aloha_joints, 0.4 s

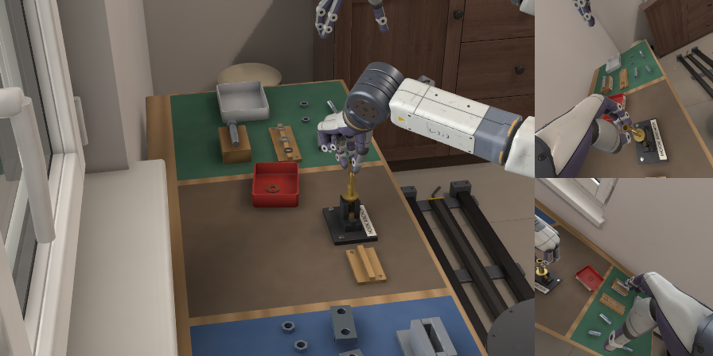R joints 106 37 -73 102 74 -97 61, 559 -131 293, 0 0 -100, 100 0 0, 96, tips 15 -12 123, 21 106 124, 4 106 125, -13 107 122, -28 104 102. L joints 93 36 -86 77 115 -66 -35, 614 106 140, -5 -4 -100, -28 96 -3, 6, tips 15 -36 123, 24 -58 125, 6 -57 125, -10 -43 56, -22 -42 51. Torso joints 574. Camera 910 1275 867, -10 -84 -53, -99 14 -3
[1.631, 0.635, -1.497, 1.345, 2.014, -1.156, -0.620, 0.07, 0.015, -0.036, 0.123, 0.024, -0.058, 0.125, 0.006, -0.057, 0.125, -0.010, -0.043, 0.056, -0.022, -0.042, 0.051, 1.849, 0.652, -1.272, 1.779, 1.299, -1.695, 1.068, 1.00, 0.015, -0.012, 0.123, 0.021, 0.106, 0.124, 0.004, 0.106, 0.125, -0.013, 0.107, 0.122, -0.028, 0.104, 0.102, 0.574]

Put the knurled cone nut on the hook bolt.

[1.584, 0.468, -1.405, 1.034, 2.138, -1.508, -1.153, 0.00, 0.015, -0.047, 0.120, 0.022, -0.051, 0.122, 0.006, -0.054, 0.123, -0.011, -0.042, 0.056, -0.021, -0.041, 0.052, 1.849, 0.650, -1.272, 1.779, 1.300, -1.696, 1.068, 1.00, 0.015, -0.012, 0.123, 0.021, 0.106, 0.124, 0.004, 0.106, 0.125, -0.013, 0.107, 0.122, -0.028, 0.104, 0.102, 0.574]
